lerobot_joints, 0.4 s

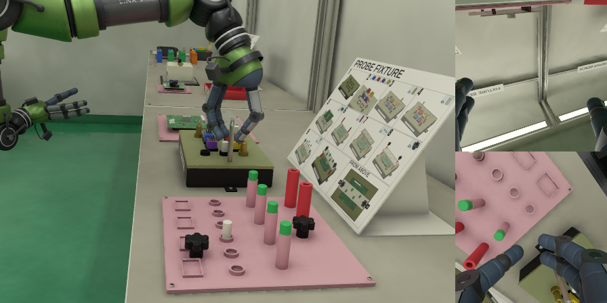R joints -12 -1 101 -29 -76 -129, 497 -184 130, -4 2 -100, -79 62 4, 17, tips 0 -18 146, 12 17 147, -12 17 147. L joints -8 -20 22 -113 -108 93, 148 365 80, 91 27 31, -32 94 14, 126, tips 0 75 145, 12 -74 147, -12 -74 147. Torso joints 816. Base. Camera 355 -961 325, 17 94 -28, 99 -16 6
{"right_j1.pos": -11.5, "right_j2.pos": -0.7, "right_j3.pos": 100.5, "right_j4.pos": -28.8, "right_j5.pos": -75.5, "right_j6.pos": -129.3, "right_grip.pos": 14, "right_thumb_x.pos": 0.0, "right_thumb_y.pos": -17.5, "right_thumb_z.pos": 145.7, "right_index_x.pos": 11.5, "right_index_y.pos": 16.7, "right_index_z.pos": 146.8, "right_middle_x.pos": -11.5, "right_middle_y.pos": 17.0, "right_middle_z.pos": 146.6, "left_j1.pos": -8.5, "left_j2.pos": -19.9, "left_j3.pos": 22.4, "left_j4.pos": -113.5, "left_j5.pos": -107.8, "left_j6.pos": 93.2, "left_grip.pos": 100, "left_thumb_x.pos": 0.0, "left_thumb_y.pos": 75.1, "left_thumb_z.pos": 145.5, "left_index_x.pos": 11.5, "left_index_y.pos": -74.0, "left_index_z.pos": 146.6, "left_middle_x.pos": -11.5, "left_middle_y.pos": -74.0, "left_middle_z.pos": 146.6, "t1.pos": 816.3, "forward.pos": 0.0, "left.pos": 0.0, "turn_left.pos": 0.0}

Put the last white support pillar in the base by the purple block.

{"right_j1.pos": 4.8, "right_j2.pos": -4.9, "right_j3.pos": 98.0, "right_j4.pos": -19.5, "right_j5.pos": -59.6, "right_j6.pos": -147.9, "right_grip.pos": 14, "right_thumb_x.pos": 0.0, "right_thumb_y.pos": -17.6, "right_thumb_z.pos": 145.6, "right_index_x.pos": 11.5, "right_index_y.pos": 16.7, "right_index_z.pos": 146.8, "right_middle_x.pos": -11.5, "right_middle_y.pos": 17.6, "right_middle_z.pos": 146.6, "left_j1.pos": -8.4, "left_j2.pos": -19.9, "left_j3.pos": 22.4, "left_j4.pos": -113.5, "left_j5.pos": -107.8, "left_j6.pos": 93.2, "left_grip.pos": 100, "left_thumb_x.pos": 0.0, "left_thumb_y.pos": 75.2, "left_thumb_z.pos": 145.4, "left_index_x.pos": 11.5, "left_index_y.pos": -74.1, "left_index_z.pos": 146.5, "left_middle_x.pos": -11.5, "left_middle_y.pos": -74.1, "left_middle_z.pos": 146.5, "t1.pos": 816.3, "forward.pos": 0.0, "left.pos": 0.0, "turn_left.pos": 0.0}
